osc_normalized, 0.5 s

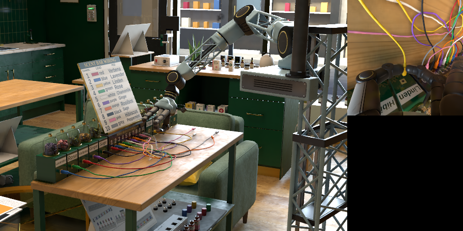R 712 125 920, -8 52 -85, -29 80 52, 3, tips 0 -15 158, 30 123 159, 0 11 160, -30 125 156. Base. Camera -1015 1937 1569, 65 -73 -22, -74 -67 2

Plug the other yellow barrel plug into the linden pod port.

[0.082, 0.022, 0.001, -0.005, -0.005, -0.006, 1.00, 0.000, 0.000, 0.000, 0.000, 0.000, 0.000, 0.000, 0.000, 0.000, 0.000, 0.000, 0.000, 0.000, 0.000, 0.000]
